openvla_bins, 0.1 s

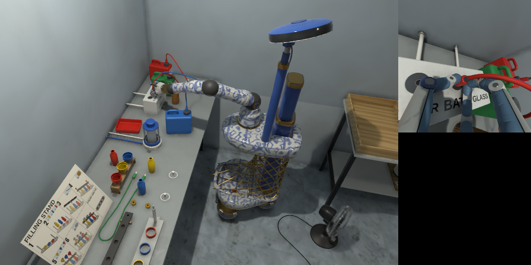R -321 -307 2192, -59 -9 80, 64 -66 39, 9, tips 0 -16 144, 5 11 142, -4 9 144. Base. Camera 1415, 3 -73 -68

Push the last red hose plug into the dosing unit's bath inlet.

129 125 125 130 129 127 77 128 128 128 128 128 128 128 128 128 128 128 128
